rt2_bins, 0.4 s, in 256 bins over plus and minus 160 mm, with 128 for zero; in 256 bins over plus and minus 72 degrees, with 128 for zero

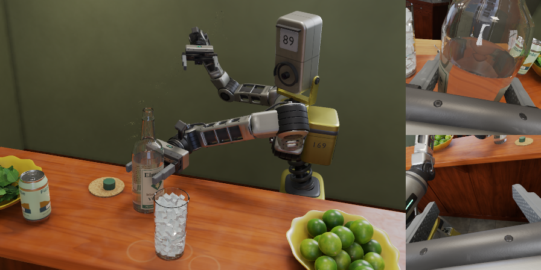R 413 -77 1325, -28 91 -31, 96 29 0, 110. L 409 617 1249, 39 91 -10, 92 -39 1, 78. Camera 107 1495 1816, 16 -88 -44, -98 -20 6

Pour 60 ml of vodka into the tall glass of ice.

0 128 128 128 128 128 128 0 128 128 128 128 128 128 97
